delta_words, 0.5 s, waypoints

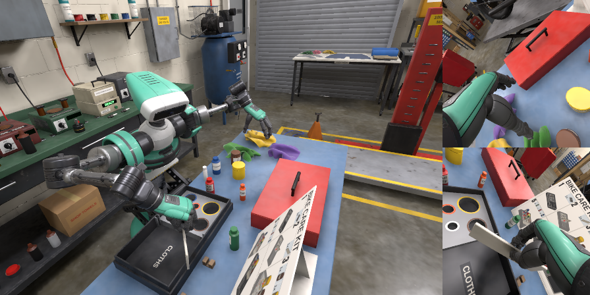R -136 521 467, 0 100 -1, 97 0 23, 1, tips 14 38 124, 23 54 125, 6 54 125, -10 43 56, -22 42 51. L 135 483 969, 0 100 0, -82 0 57, 96, tips 15 12 123, 21 -106 124, 4 -106 125, -13 -107 122, -28 -104 102. Base. Camera 663, -3 49 87, 100 5 0

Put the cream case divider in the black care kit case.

R left 30 away 61 ccw 34 close 1t502520492i499490496m499490495r500500500l500500500 L right 0 B500500500
